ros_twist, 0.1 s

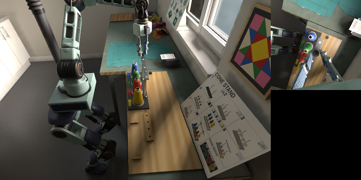R 436 185 251, 0 -1 -100, 81 59 0, 33. Base. Camera 352 -696 727, 2 74 -67, 100 -6 -3

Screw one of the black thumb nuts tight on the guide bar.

twist: {linear: {x: 0.000, y: 0.000, z: 0.000}, angular: {x: -0.01, y: 0.00, z: 2.10}}
gripper: {position: 0.033}
cmd_vel: {linear: {x: 0.000, y: 0.000}, angular: {z: 0.00}}
